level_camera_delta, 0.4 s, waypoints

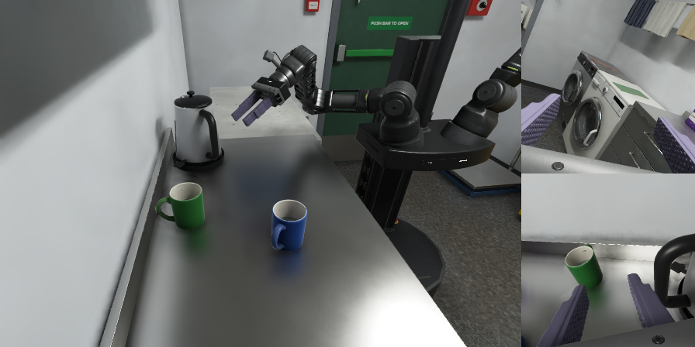R -48 304 773, -68 50 -54, -59 6 80, 48. L 975 330 629, -36 7 -93, -90 -28 33, 110. Camera 513, 1 53 85, 100 -1 0

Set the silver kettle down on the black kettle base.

R502499499500500500500 L500500500
